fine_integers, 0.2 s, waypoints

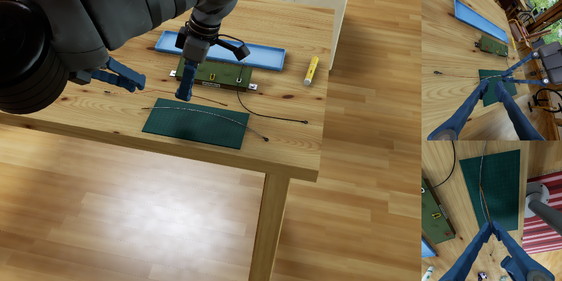R 504 -384 862, 2 21 -98, -100 9 0, 0. L 483 -278 890, 43 -68 -59, -40 -73 56, 16. Camera -504 -520 1582, 76 5 -64, 11 -99 5
50386,-38364,86223,-20145,21957,2126,0,48325,-27826,89024,22910,-2854,7460,1600

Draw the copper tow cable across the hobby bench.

49187,-39375,85909,-22350,19921,2360,30,47026,-28867,88873,22539,-2909,8140,1600
